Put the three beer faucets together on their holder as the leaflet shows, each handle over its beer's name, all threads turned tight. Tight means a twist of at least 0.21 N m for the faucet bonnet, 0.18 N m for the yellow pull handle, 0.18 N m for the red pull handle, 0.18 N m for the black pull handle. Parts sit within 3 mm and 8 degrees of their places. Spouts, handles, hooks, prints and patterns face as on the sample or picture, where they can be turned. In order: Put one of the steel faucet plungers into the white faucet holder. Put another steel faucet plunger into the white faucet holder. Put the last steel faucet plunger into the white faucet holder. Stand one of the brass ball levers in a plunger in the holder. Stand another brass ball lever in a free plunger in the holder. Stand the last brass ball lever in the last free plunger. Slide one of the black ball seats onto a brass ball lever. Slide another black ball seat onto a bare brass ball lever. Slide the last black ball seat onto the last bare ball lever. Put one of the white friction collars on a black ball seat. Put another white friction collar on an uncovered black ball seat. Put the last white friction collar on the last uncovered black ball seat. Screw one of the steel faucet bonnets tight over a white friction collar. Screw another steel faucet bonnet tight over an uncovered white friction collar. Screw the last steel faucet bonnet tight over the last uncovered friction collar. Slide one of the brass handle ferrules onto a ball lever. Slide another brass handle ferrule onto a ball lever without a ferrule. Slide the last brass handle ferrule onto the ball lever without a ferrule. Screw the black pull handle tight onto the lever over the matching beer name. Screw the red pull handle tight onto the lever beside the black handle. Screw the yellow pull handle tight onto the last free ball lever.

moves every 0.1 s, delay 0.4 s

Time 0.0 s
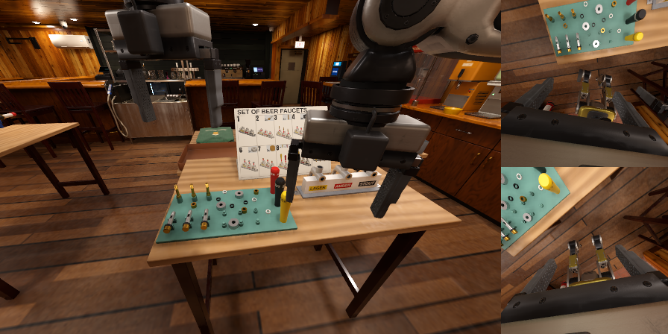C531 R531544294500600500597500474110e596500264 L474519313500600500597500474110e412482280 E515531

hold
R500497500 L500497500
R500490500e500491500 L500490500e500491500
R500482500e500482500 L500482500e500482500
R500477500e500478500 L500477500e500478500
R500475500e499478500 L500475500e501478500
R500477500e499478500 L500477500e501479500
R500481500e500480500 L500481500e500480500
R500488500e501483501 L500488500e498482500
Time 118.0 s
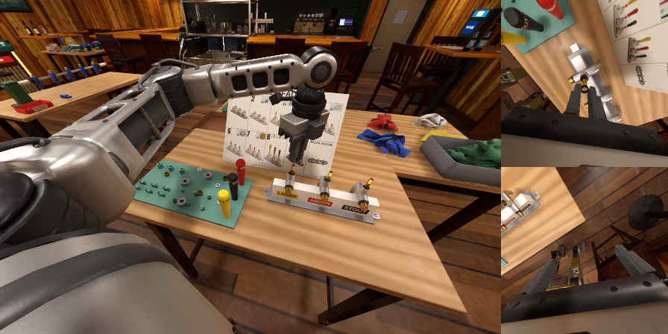C542 R606539256500600500582500443110e619511191 L532572336500600500583500555014e460528335 E534542

L500511500
L500514500
L500515499
L500512499
L500508500
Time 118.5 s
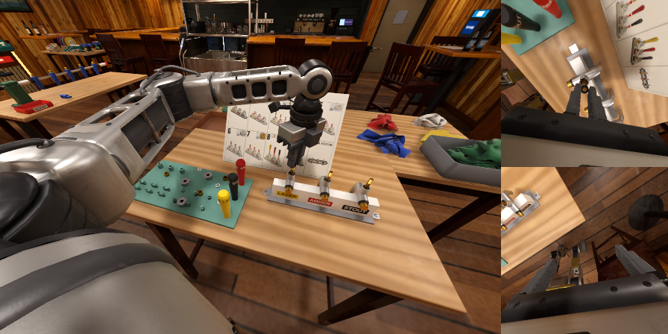C542 R606539256500600500582500443110e619511191 L531578337500600500583500556014e460531335 E534542

L500506500
L500505500
hold
hold
hold
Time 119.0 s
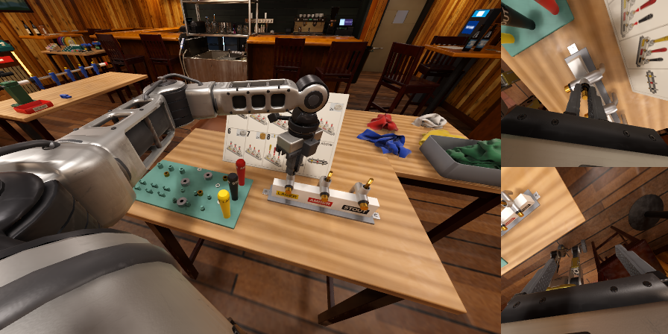C542 R606539256500600500582500443110e619511191 L531584336500600500583500555014e459534335 E534542

L500500500500500500512
hold
hold
hold
L500496500
L500487500
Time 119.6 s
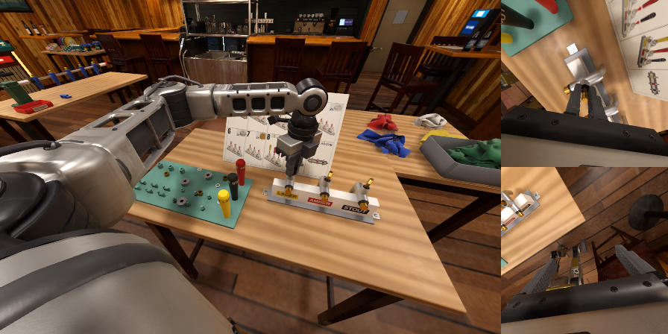C542 R606539256500600500582500443110e619511191 L531586337500600500583500555022e459535335 E534542

L498475501
L493464501500499500500
L481466503500498500500
L464479506500497500500e468490499
L453492508500496500500e454494496
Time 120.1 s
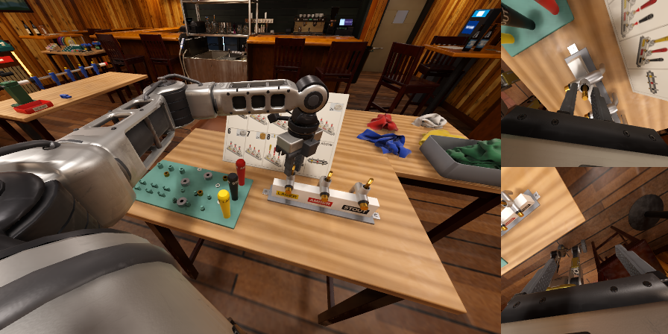C542 R606539256500600500582500443110e619511191 L531583337500600500583500555026e459534335 E534542

L449500508500496500500
L449507508499496501500
L449510508499496501500
L450515508500496500500
L453519508500496500500
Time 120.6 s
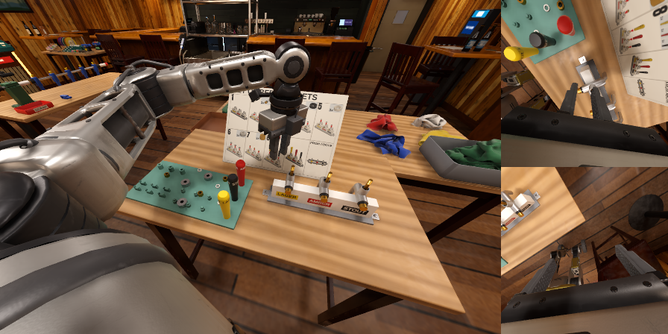C542 R606540256500600500582500443110e619512191 L517570339501600500581499559026e446528334 E534542

L456525507500496501500
L459531506500496501500
L465537506500497500500
L474542504500498500500
L483545503500498500500
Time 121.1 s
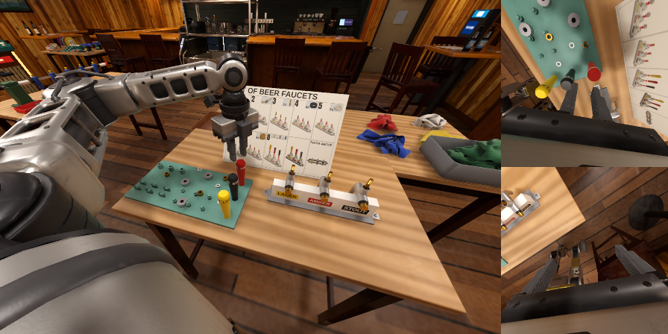C542 R606539256500600500582500443110e619512191 L487578344500600500575500566026e416532323 E534542

L492545502
L498538500e504504503
L501525500
L501513500
L500506499
